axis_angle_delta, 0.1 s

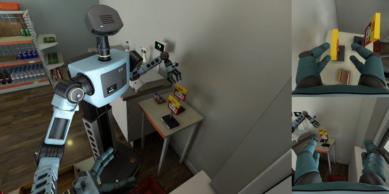R 430 -333 394, 29 95 -7, 96 -29 5, 112, tips 19 -66 131, 19 66 131, -19 66 131, -19 -66 131. L 304 503 292, 66 -18 -73, -31 -95 -5, 50, tips 18 33 131, 19 -33 131, -19 -33 131, -19 33 131. Base. Camera 606 -491 865, -40 69 -60, 84 54 5

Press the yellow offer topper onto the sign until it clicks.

right position: -0.1 -0.1 0.0
left position: -6.1 -1.6 1.7; rotation: -0.68 -0.67 0.29 5.2; gripper: 5.0; thumb: 0.0 0.0 0.0; index: 0.0 0.0 0.0; middle: 0.0 0.0 0.0; ring: 0.0 0.0 0.0
